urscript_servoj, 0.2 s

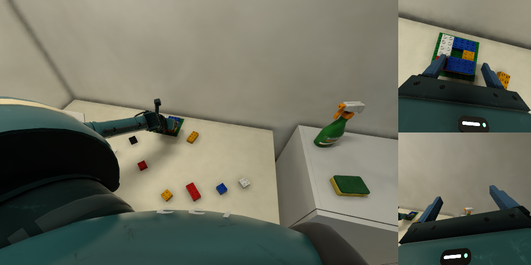R joints 49 63 -4 132 -113 61 11, 457 -237 1380, 89 45 -7, 45 -84 30, 110. L joints 18 57 -42 77 20 -32 -121, 524 495 797, 66 23 -72, 33 -94 1, 83. Torso joints 474. Base. Head 33 48. Camera 96 43 1400, 56 37 -74, 55 -84 0
servoj([0.8519, 1.1000, -0.0664, 2.3075, -1.9660, 1.0593, 0.1972]) # right
rq_move(0) # right
servoj([0.3104, 0.9865, -0.7344, 1.3380, 0.3491, -0.5526, -2.1108]) # left
rq_move(62) # left
set_torso([0.474])
set_base([0.000, 0.000, 0.0000])
set_head([0.5766, 0.8365])

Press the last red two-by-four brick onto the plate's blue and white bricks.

servoj([0.8519, 1.1006, -0.0656, 2.3079, -1.9652, 1.0595, 0.1975]) # right
servoj([0.2474, 1.0873, -0.6865, 1.5208, 0.3832, -0.6097, -2.1099]) # left
rq_move(53) # left
set_base([0.000, 0.000, 0.0001])
set_head([0.5783, 0.8361])
